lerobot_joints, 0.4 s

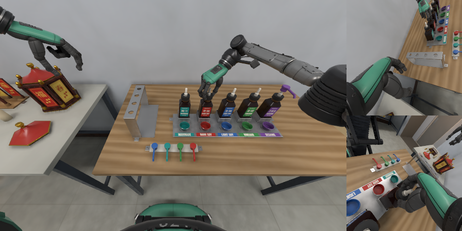R joints 94 28 -90 46 126 -93 -95, 576 -171 177, -1 0 -100, -40 92 0, 33, tips 15 24 124, 24 72 125, 5 72 125, -10 40 63, -21 39 56. L joints 124 72 -102 83 118 -76 -35, 521 369 333, -1 0 -100, -68 73 0, 52, tips 15 -13 124, 23 -80 125, 6 -80 125, -10 -40 66, -22 -39 60. Torso joints 266. Base. Head 0 41. Camera 128 1 519, 68 0 -73, 0 -100 0
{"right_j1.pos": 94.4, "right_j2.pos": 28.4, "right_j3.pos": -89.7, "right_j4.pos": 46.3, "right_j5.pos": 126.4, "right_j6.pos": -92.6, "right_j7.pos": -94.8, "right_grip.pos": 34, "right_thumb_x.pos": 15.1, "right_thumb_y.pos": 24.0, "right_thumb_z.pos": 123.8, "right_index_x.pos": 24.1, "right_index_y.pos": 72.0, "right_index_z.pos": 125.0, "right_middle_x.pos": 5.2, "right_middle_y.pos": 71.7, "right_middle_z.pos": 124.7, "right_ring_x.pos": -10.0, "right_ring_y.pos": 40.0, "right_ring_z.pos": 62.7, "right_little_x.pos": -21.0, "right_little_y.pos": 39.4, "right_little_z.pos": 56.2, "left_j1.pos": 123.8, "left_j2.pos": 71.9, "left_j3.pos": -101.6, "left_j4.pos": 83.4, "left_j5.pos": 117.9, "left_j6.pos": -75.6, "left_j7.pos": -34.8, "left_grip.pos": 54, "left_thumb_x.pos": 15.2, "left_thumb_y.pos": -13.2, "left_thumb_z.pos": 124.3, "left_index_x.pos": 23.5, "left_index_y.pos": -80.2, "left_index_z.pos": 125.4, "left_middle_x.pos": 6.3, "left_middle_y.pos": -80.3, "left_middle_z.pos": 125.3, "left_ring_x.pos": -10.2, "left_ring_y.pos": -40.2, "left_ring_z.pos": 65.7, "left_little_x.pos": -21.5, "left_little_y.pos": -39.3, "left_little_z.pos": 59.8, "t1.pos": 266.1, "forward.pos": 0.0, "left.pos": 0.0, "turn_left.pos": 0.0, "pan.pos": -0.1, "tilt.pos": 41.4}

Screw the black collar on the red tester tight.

{"right_j1.pos": 96.7, "right_j2.pos": 46.8, "right_j3.pos": -93.4, "right_j4.pos": 76.9, "right_j5.pos": 118.8, "right_j6.pos": -61.7, "right_j7.pos": -49.7, "right_grip.pos": 19, "right_thumb_x.pos": 19.0, "right_thumb_y.pos": 60.7, "right_thumb_z.pos": 109.9, "right_index_x.pos": 21.8, "right_index_y.pos": 51.3, "right_index_z.pos": 119.3, "right_middle_x.pos": 5.9, "right_middle_y.pos": 51.9, "right_middle_z.pos": 117.8, "right_ring_x.pos": -10.0, "right_ring_y.pos": 40.1, "right_ring_z.pos": 58.7, "right_little_x.pos": -21.0, "right_little_y.pos": 39.9, "right_little_z.pos": 53.4, "left_j1.pos": 123.8, "left_j2.pos": 71.9, "left_j3.pos": -101.6, "left_j4.pos": 83.4, "left_j5.pos": 117.9, "left_j6.pos": -75.5, "left_j7.pos": -34.9, "left_grip.pos": 55, "left_thumb_x.pos": 15.1, "left_thumb_y.pos": -13.3, "left_thumb_z.pos": 124.3, "left_index_x.pos": 23.5, "left_index_y.pos": -79.8, "left_index_z.pos": 125.4, "left_middle_x.pos": 6.3, "left_middle_y.pos": -80.2, "left_middle_z.pos": 125.3, "left_ring_x.pos": -10.3, "left_ring_y.pos": -40.7, "left_ring_z.pos": 65.8, "left_little_x.pos": -21.2, "left_little_y.pos": -39.3, "left_little_z.pos": 59.9, "t1.pos": 266.3, "forward.pos": 0.0, "left.pos": 0.0, "turn_left.pos": 0.0, "pan.pos": -0.1, "tilt.pos": 41.4}
